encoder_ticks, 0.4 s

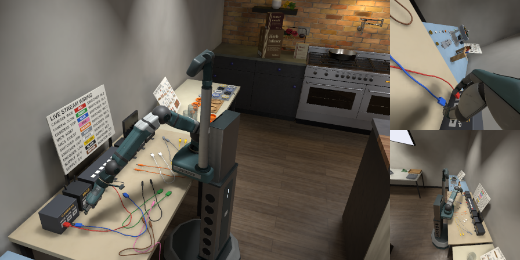R joints -71 47 83 4 -32, 297 673 945, 38 10 -92, -11 99 7, 22, tips 15 21 125, 16 72 125, 6 44 75. Torso joints 647. Base. Camera -701 1462 2043, 42 -77 -48, -87 -49 3
1240,2586,2987,2097,1679,22,15,21,125,16,72,125,6,44,75,647,0,0,2048

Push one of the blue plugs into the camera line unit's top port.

1232,2594,2991,2062,1604,22,15,22,125,15,73,125,6,44,75,647,0,0,2048
